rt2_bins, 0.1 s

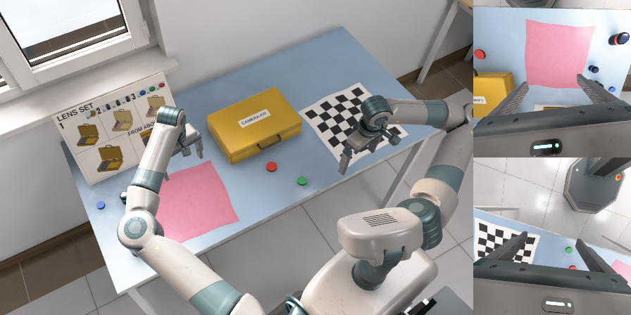R 362 -371 202, 0 0 -100, 0 100 0, 128. L 712 96 191, 0 0 -100, 0 100 0, 128. Base. Camera -28 390 1432, 44 -31 -84, -61 -79 -3

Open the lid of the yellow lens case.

0 129 128 127 128 128 128 0 129 128 127 128 128 128 0 144 121 124
